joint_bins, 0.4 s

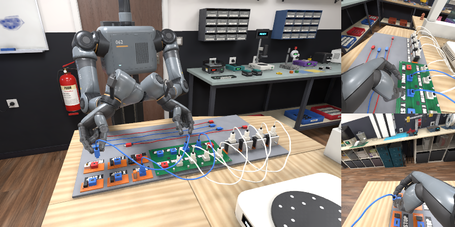R joints 23 9 -13 96 -30 -103 138, 622 -302 125, 70 -9 -71, -36 -90 -24, 0, tips 14 35 123, 24 58 124, 6 45 63, -14 43 56. L joints 32 4 -47 90 -12 -110 162, 589 26 74, 65 -18 -74, 11 -94 32, 11, tips 16 -27 124, 25 -65 125, 6 -44 74, -13 -41 67. Torso joints 689. Base. Camera 1139 -344 444, -80 44 -41, 49 87 -1

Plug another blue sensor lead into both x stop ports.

131 109 117 97 111 125 166 0 128 128 128 128 128 128 128 128 128 128 128 128 107 161 132 178 132 131 65 25 129 127 128 128 128 128 128 128 128 128 128 128 129 128 128 128
